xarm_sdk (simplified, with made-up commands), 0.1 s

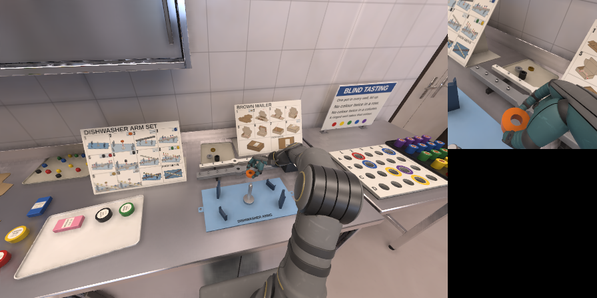R 502 -78 103, -10 48 -87, 98 22 1, 21, tips 13 16 104, 13 61 105, 6 38 53. Base. Camera 25 141 624, 78 -16 -61, -20 -98 0
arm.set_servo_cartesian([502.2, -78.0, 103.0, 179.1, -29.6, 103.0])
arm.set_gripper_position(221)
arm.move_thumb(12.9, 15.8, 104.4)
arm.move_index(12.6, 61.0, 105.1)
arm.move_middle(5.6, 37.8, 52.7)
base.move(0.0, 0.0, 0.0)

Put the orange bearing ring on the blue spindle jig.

arm.set_servo_cartesian([466.3, -77.8, 128.6, 179.9, -29.6, 119.3])
arm.set_gripper_position(63)
arm.move_thumb(13.2, 27.5, 102.5)
arm.move_index(13.3, 49.8, 103.1)
arm.move_middle(5.5, 37.9, 53.2)
base.move(0.1, 0.0, 0.0)
